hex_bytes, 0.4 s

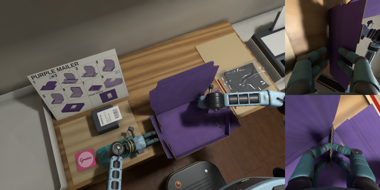R 331 1001 351, 6 96 27, 97 0 -23, 0, tips 19 -7 128, 19 5 127, -19 4 130, -19 -8 130. L 62 990 165, 84 42 34, 39 -91 16, 26, tips 18 21 131, 19 -21 131, -19 -21 131, -19 21 131. Base. Camera 1030, 0 93 38, 100 0 0

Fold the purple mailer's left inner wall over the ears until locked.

7F07FE82A800800800FFF8008008008008008008008008008008008007FD8007FC800800800BF580D807809800800800800800800800800800800800800
